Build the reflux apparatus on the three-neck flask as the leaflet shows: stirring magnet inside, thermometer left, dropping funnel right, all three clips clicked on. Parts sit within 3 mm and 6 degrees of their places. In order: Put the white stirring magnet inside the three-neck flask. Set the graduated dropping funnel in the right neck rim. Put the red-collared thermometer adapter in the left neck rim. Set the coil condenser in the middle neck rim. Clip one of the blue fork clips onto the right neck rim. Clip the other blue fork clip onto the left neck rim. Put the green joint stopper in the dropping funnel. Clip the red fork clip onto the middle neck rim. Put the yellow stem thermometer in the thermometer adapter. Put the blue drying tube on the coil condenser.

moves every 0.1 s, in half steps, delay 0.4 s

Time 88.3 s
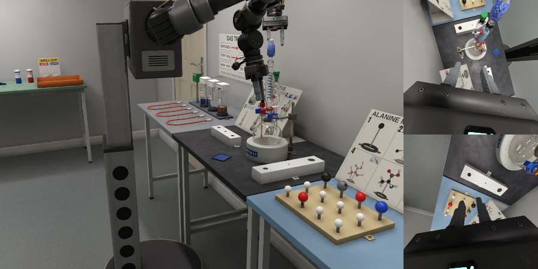C517 R555577588519597483546507589026e560472557 L585533679500590456400504507045e520470722

hold
hold
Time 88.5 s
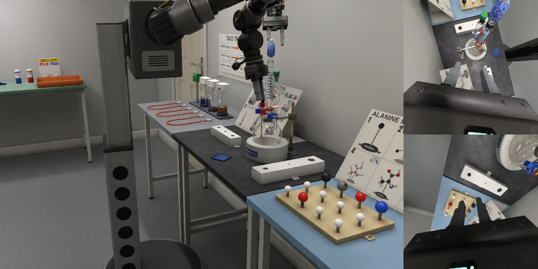C517 R555577588519597483546507589026e560472557 L585533679500590456400504507045e520470722

hold
hold
hold
hold
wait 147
done
